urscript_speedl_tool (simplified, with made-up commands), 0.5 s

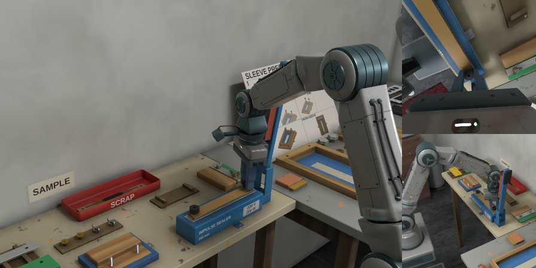R 142 647 1173, 0 100 0, -32 0 95, 22. Camera 727, 1 40 92, 100 -3 0

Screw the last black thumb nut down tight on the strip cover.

speedl(in_tool([0.000, 0.000, 0.000, 0.00, 0.00, 0.40]), a=5)
rq_move(255)
